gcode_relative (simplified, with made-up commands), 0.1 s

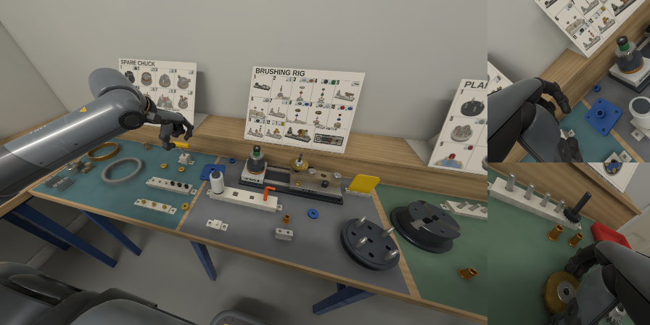R 472 -775 876, 0 0 -100, 87 -50 0, 69, tips 17 4 124, 27 88 125, 6 91 124, -13 40 66. L 500 340 1089, 0 1 -100, -98 18 0, 21, tips 17 -20 108, 26 -72 109, 6 -44 75, -13 -40 67. Base. Head 15 42. Camera 131 22 1400, 72 19 -67, 26 -97 0

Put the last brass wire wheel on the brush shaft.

T1 G91 G1 X0.0 Y0.0 Z0.0 A0.0 B0.0 C0.0 S53.6
T1 M100 (middle) 0.0 -2.0 -0.1
T2 G91 G1 X0.0 Y0.0 Z0.0 A0.0 B0.0 C0.0 S21.7
